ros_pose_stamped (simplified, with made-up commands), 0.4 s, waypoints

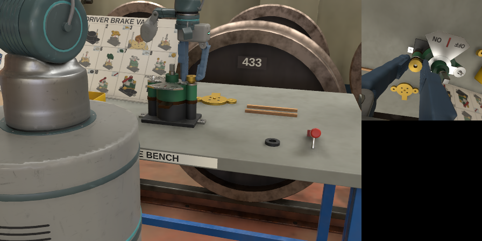R 452 -248 986, 1 0 -100, 28 96 1, 28. Camera -670 -273 1251, 94 3 -33, 4 -100 1
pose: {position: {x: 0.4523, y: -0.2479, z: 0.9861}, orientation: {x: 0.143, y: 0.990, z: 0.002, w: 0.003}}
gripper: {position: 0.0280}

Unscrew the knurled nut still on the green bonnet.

pose: {position: {x: 0.4410, y: -0.2522, z: 0.9869}, orientation: {x: -0.313, y: 0.950, z: -0.001, w: 0.001}}
gripper: {position: 0.0161}
